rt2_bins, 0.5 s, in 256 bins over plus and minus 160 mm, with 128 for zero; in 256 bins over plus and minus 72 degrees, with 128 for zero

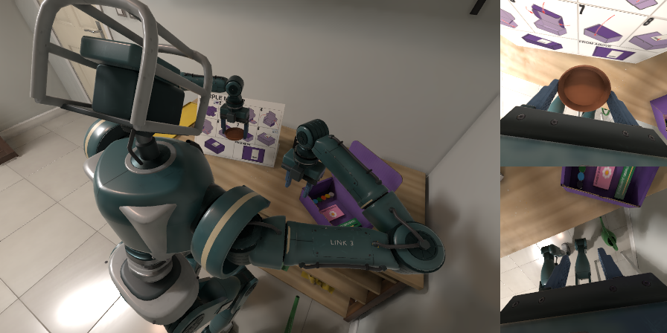R 328 -219 242, 0 0 -100, -1 -100 0, 52. L 463 158 193, -5 -1 -100, 33 -95 -1, 87. Base. Camera -117 -369 776, 56 42 -71, 62 -78 3

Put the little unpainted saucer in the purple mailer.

0 128 128 128 128 128 128 134 150 34 91 129 125 105 60 128 128 128
